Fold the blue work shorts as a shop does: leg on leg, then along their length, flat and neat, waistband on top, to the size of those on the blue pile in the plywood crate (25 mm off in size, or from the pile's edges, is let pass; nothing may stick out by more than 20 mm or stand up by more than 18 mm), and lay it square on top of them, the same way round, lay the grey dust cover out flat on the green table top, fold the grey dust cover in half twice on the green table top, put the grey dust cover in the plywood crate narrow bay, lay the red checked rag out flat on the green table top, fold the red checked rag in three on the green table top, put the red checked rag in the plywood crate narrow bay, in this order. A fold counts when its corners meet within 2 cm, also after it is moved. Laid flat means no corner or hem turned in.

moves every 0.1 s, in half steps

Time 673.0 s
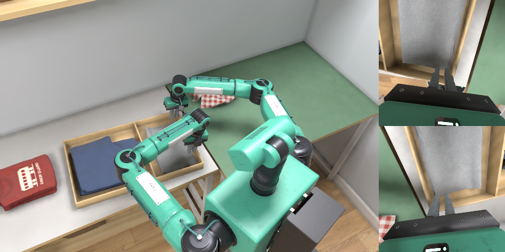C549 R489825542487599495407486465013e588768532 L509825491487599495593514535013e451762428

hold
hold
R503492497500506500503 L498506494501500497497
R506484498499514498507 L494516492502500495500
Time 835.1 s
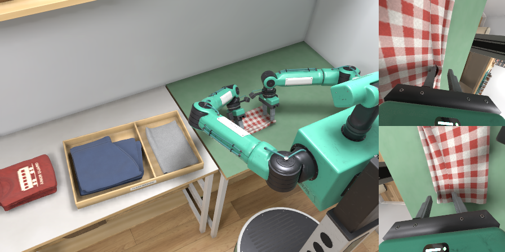C549 R613834552513595472459531586051e698772561 L574838528529574440532433433023e519758485

L499504503
L499502503500500500494
L499502503
L497502503502500499496
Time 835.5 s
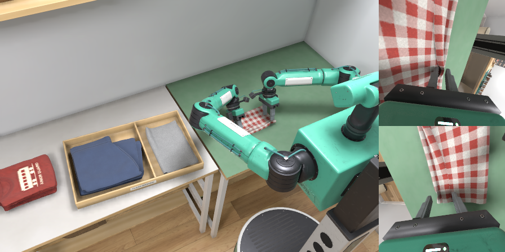C549 R613834552513595472459531586051e698772561 L573839529529574439532433433014e520758486

L499502503
L499502503500500500496
L499502503
L499502503500500500497
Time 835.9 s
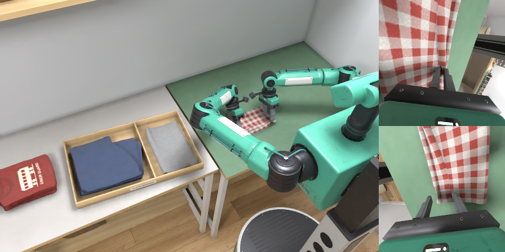C549 R613834552513595472459531586051e698772561 L573839530529574439532433433003e521759486

hold
L498502501501500502495
L498504501
L498506501
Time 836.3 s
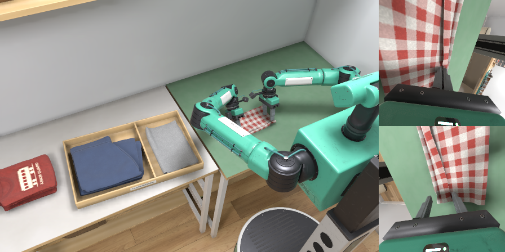C549 R613834552513595472459531586051e698772561 L572840530529574440532433433002e521760487

hold
hold
hold
hold
R496498502497500499497 L500496496504500500500
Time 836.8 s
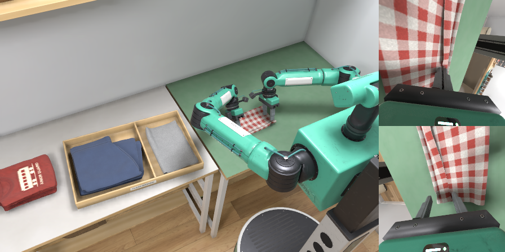C549 R613834552513595472459531586051e698772561 L572840530529575440532433433002e522760487

R492496508492500497496 L502492495510500502500
R488496512489500494500 L501488493516500506500
R486494512486500493500 L503484492519500509500
R485496511484500492500 L503482492522500511500e479462487
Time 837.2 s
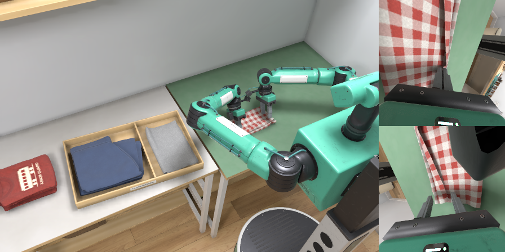C549 R611833554517592465460539583047e693772561 L573838529525581447535442427002e517756484

R487496510482500492500 L503480492524500512500
R488500507482500492497 L502478495527500513500
R491504504484500492500 L500476496527500513500
R494508500486500493500 L501476497526500511500
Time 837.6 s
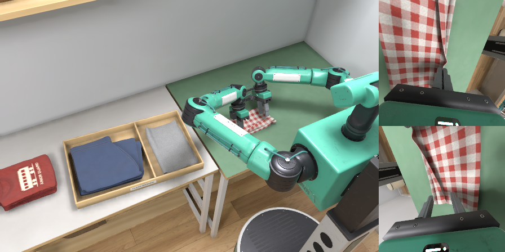C549 R608834556522586453463552577044e686774560 L573834529518591463539459418002e513747480

R494508500487500495500 L501480497524500510500
R496506500491500495500 L501484497516500508500
R497504499494500496500 L501488497511500506500e499478498
R501502497e488498498 L501492497508500503500e500486500
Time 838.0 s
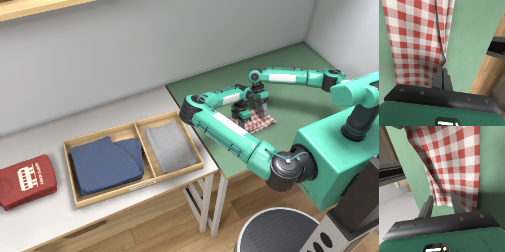C549 R607835556526581447465559573044e681776558 L573831528512596476541473413002e511741478

Re494496500 L502496499
hold
hold
hold
R503500497
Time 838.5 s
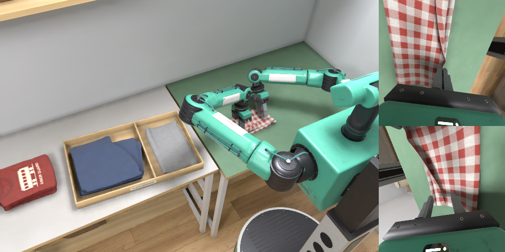C549 R607835556526581447465559573044e681775559 L573831529512597477541474413002e510741478

R505502496
R508504494
R510506494
R510506492
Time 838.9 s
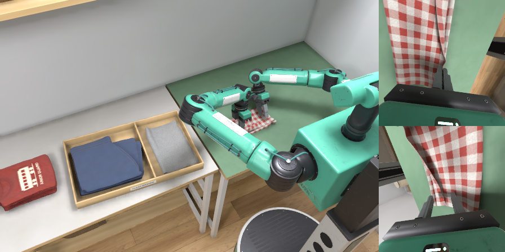C549 R608837555525581447465559573044e682776559 L573831528512597477541474413002e510741478

R508506492
R506504493
R505502496
R503500497
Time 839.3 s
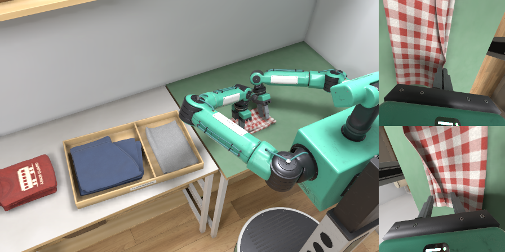C549 R609838555526581447465559573044e684776559 L573831529512597477541474413002e510741478

hold
hold
hold
R494498492 L501496497
R489498483 L501492497
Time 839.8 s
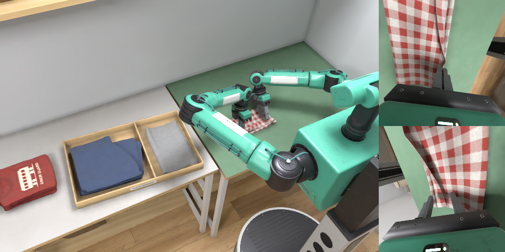C549 R609838554526581447465559573044e683777559 L573831528512597477541474413002e510741478

R485498478 L501492497501500502500
R485498478500500500497 L503492497
R485500480 L504492498
R487500479 L504492498
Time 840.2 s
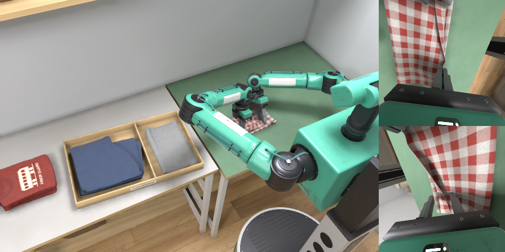C549 R605838549526581447465559573041e681778558 L574829528511597477542474413002e510740478

R492498482498500501500
R499498483
R505498485497500499500
R506498484497500499497
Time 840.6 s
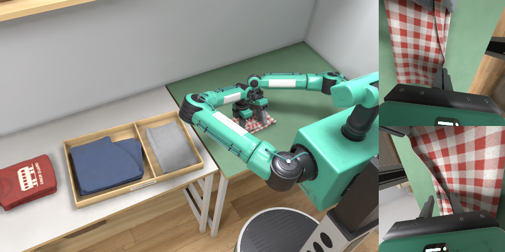C549 R605838546526580446466560572040e681779557 L574829528511597477542474413002e510739478

R504498483497500499500
R505500485497500499500
R511498491
R519498499e512494504
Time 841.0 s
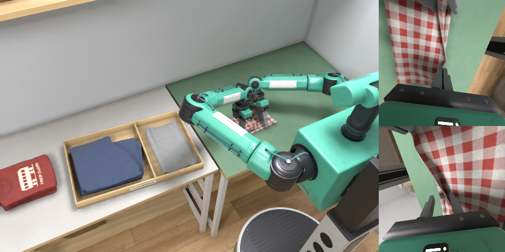C549 R607838544526579445466561571038e682779557 L574829528511597477542474413002e510739478

R525496503
R525496503500500500497
R520498502
R517498504
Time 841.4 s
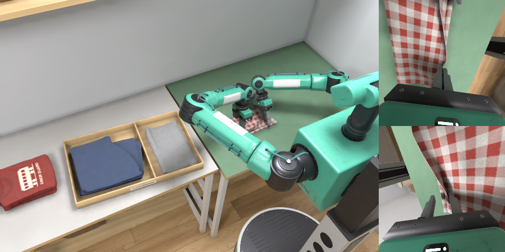C549 R611838545526579445466561571035e686778558 L574829528511597477542474413002e510739478

R515496505
R515496505
R516498506
R515498505
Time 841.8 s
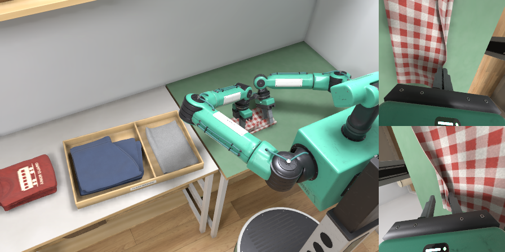C549 R614838547526579445466561571035e689778559 L574829528511597477542474413002e510739478

R510498502
hold
hold
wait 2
R498500501500500500492
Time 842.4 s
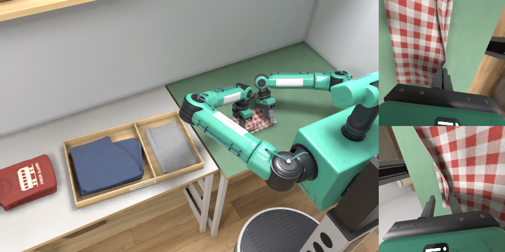C549 R615838547527579445466561571035e690778559 L574829528511597477542474413002e510739478

R497504503500500500483
R498506505
R500504504500500500495
R500502504
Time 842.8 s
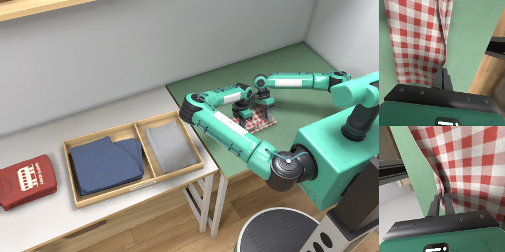C549 R614839548527579444466562571013e689778558 L574829528511597477542474413002e510739478

R499502503500500500496
R499502503
R499502503
R499502503
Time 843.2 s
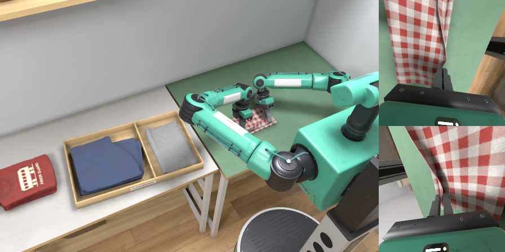C549 R614839549527579444466562571008e688779558 L574829528511597477542474413002e510739478

R498502501500500500495
R498502501
R501502502
R501500502
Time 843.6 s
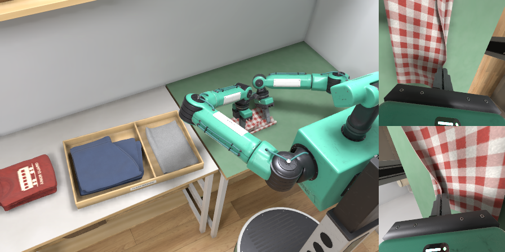C549 R613840550527579444466562571002e687779558 L574829528511597477542474413002e510739478

hold
hold
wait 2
R501496497505500502500
R501492497513500505500 L500498500503500501500
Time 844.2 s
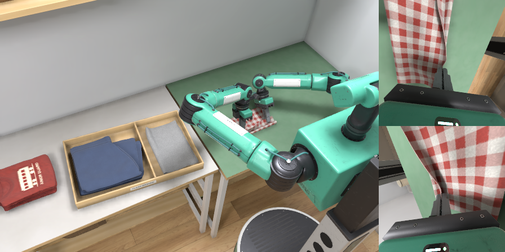C549 R613840550526579445466561571002e688779558 L574829528511597477542474413002e510739478

R502488499519500509500 L500496500
R503484501524500512500 L499496503505500502500
R501484502527500513500 L498496505505500502500
R502482504528500515500e528474510 L496494506505500502500
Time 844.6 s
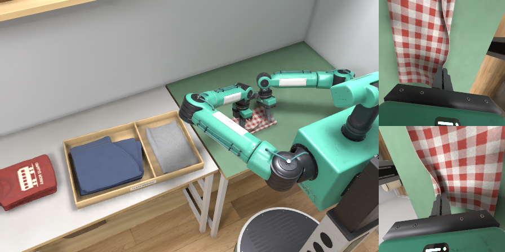C549 R614838550520589459462546580002e694776560 L573829529510597480542477412002e510739478

R500480504527500513500e527474508 L495494509506500504500
R500478506527500513500 L495492509506500504500
R500476504527500513500 L495492509505500502500
R500476506527500513500 L496492510507500501500
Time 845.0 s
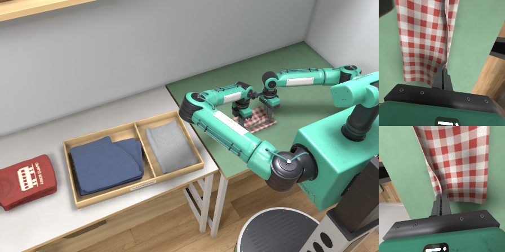C549 R613834552511597477458525587002e700771561 L572828531508598483542481411002e510737477

R499474509521500509500 L493490514508500503500
R497470514516500506500 L492486516511500506500
R493468520511500506500 L489482522511500506500
R491466525511500506500 L488478524511500506500
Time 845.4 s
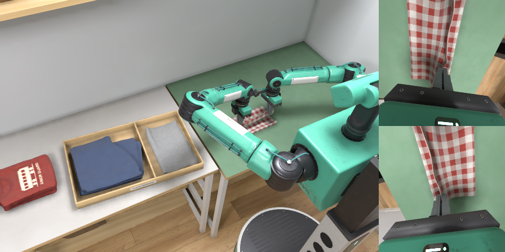C549 R613828555505599490457512589002e702767562 L570825535505599490543489410002e510735477

R489466531511500506500 L485476528513500505500e506484504
R486466534510500504500 L486476530513500505500e506484504
R486472534510500504500 L486480530511500506500e506486504
R485478532513500505500 L484482530510500504500e506488504
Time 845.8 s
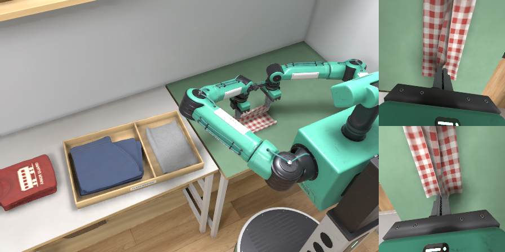C549 R610822562502600497457503590002e702763563 L567821541501600498543497410002e511732477

R486482534513500505500 L485484532510500504500
R486484534511500506500 L485486532513500505500
R484486535511500506500 L484488535513500505500
R484488535510500504500 L482490535511500506500
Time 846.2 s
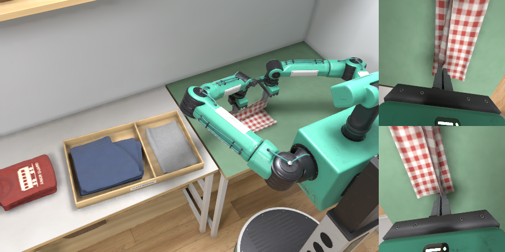C549 R607819569497600505457494590002e701762563 L564818549498600506543506410002e511730478

R483490533510500504500 L483492533510500504500
R486492530509500505500 L486492530509500505500
R489494522508500503500 L489494522508500503500
R494496516505500502500 L494496516505500502500
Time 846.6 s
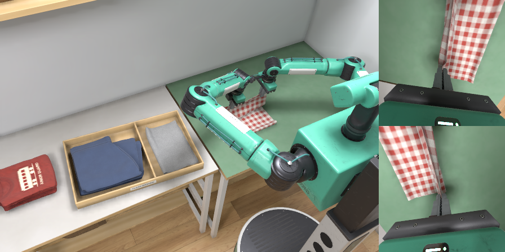C549 R603817576495599511457487589002e699761563 L561817555495599512542513410002e512730479

hold
L498498501
hold
hold
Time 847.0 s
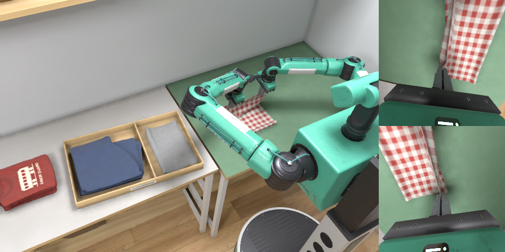C549 R603817577494599512457487589002e699761563 L560817556494599513543514411002e512730479

hold
R500498500
Re498494501
hold
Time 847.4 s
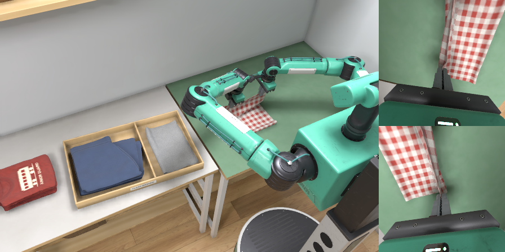C549 R603817577494599512457486589002e699760563 L560817556494599512543514411002e512730479

R501498497
hold
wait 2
R496498506 L497498508
R492498516497500499500 L492498516497500499500
